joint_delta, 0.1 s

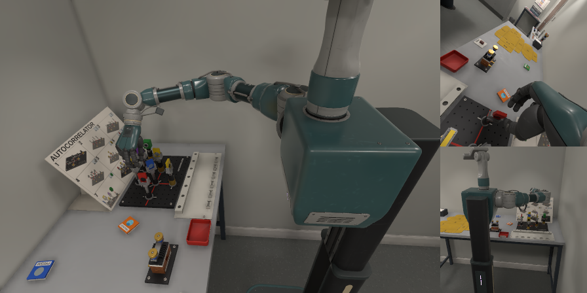R joints 84 51 -88 70 122 -73 -73, 592 -234 191, 0 0 -100, 8 100 0, 22, tips 15 29 124, 24 66 125, 6 65 126, -9 40 66, -21 39 60. Torso joints 799. Base. Camera 207 386 698, 10 -81 -57, -99 -9 -5

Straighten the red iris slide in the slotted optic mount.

R480463496454512464402499t500500500i500500500m500500499r500500499l500499500 B500500500
